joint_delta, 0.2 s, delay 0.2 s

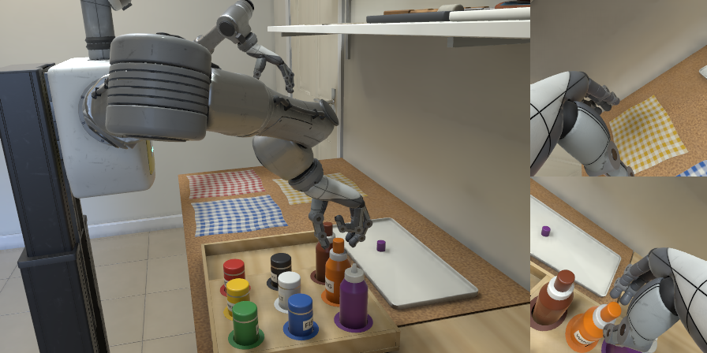R joints 46 101 -57 134 -125 51 -111, 457 -360 171, 3 3 -100, 100 -7 2, 35, tips 14 25 134, 26 76 135, 7 77 135, -11 43 71. L joints 55 79 -19 120 -103 95 -131, 513 291 373, 0 0 -100, -100 0 0, 104, tips 9 10 133, 25 -112 135, 7 -113 135, -11 -113 131. Torso joints 733. Base. Camera 135 -1095 568, 23 92 -32, 97 -26 -4

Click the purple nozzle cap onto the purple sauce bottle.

R553480528478592571442499t500500500i500501500m500500500r500500499 L501499499499500500500500 B500500500
